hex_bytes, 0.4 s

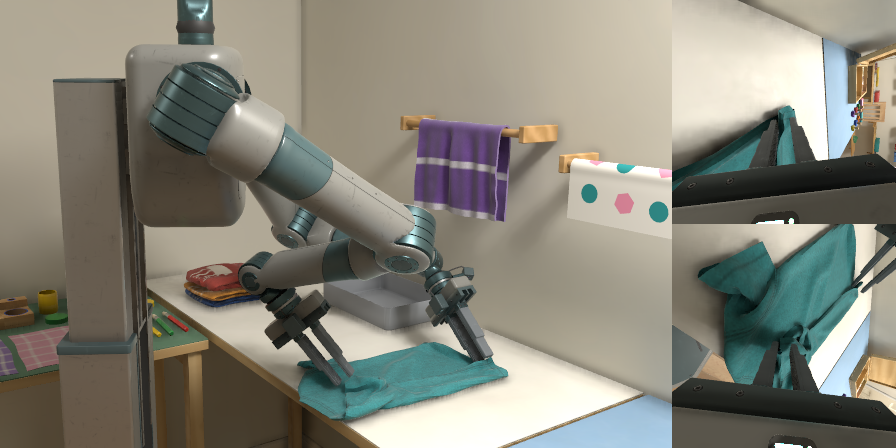R 15 593 1405, 63 77 -12, 75 -64 -15, 22. L 317 598 1520, 42 66 -62, 37 -75 -55, 22. Base. Camera 631, 0 20 98, 100 -1 0

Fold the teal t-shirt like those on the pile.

80B7EC7097E27ED7EFCBE8007BD6DB800800800D32800800800
